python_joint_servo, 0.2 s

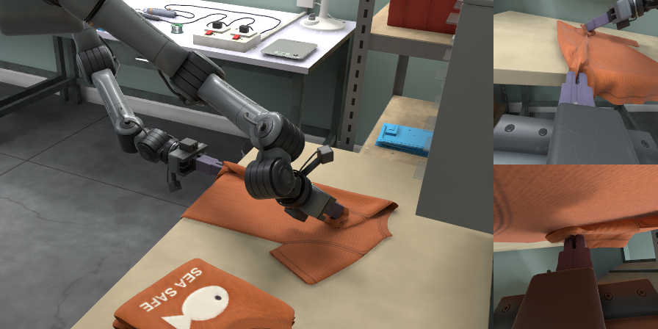R joints 51 7 83 74 55 -96 31, 508 -595 782, 79 22 -58, -28 96 0, 3. L joints 14 -9 -84 63 30 8 19, 353 -321 746, 60 -80 1, -80 -60 -1, 3. Torso joints 340. Base. Camera 25 -1396 1366, 30 83 -47, 95 -32 4
right.servo_j([0.884, 0.119, 1.455, 1.299, 0.961, -1.684, 0.544])
right.gripper.move(0.003)
left.servo_j([0.248, -0.158, -1.463, 1.094, 0.530, 0.141, 0.338])
left.gripper.move(0.003)
torso.move(0.340)
base.move(0.000, 0.000, 0.000)

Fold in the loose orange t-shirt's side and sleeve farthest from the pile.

right.servo_j([0.868, 0.125, 1.405, 1.302, 0.970, -1.744, 0.568])
left.servo_j([0.256, -0.151, -1.472, 1.113, 0.538, 0.117, 0.308])
left.gripper.move(0.002)
